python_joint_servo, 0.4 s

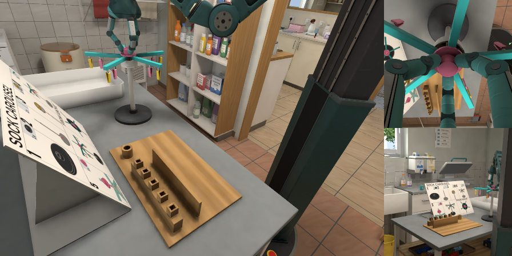R joints 4 37 87 8 -84 170, 620 -20 267, 0 0 -100, -99 -15 0, 24, tips 0 -20 152, 17 10 152, -18 11 152. Torso joints 838. Base. Camera 378 701 449, -1 -83 -56, -99 -5 9
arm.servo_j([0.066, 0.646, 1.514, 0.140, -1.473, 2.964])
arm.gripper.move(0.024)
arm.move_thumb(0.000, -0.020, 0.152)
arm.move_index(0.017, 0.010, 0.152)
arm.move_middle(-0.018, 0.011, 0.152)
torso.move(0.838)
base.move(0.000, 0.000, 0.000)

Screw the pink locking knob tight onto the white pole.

arm.servo_j([0.064, 0.647, 1.511, 0.135, -1.470, 2.971])
arm.gripper.move(0.026)
arm.move_thumb(0.000, -0.022, 0.152)
arm.move_index(0.018, 0.010, 0.152)
arm.move_middle(-0.020, 0.011, 0.153)
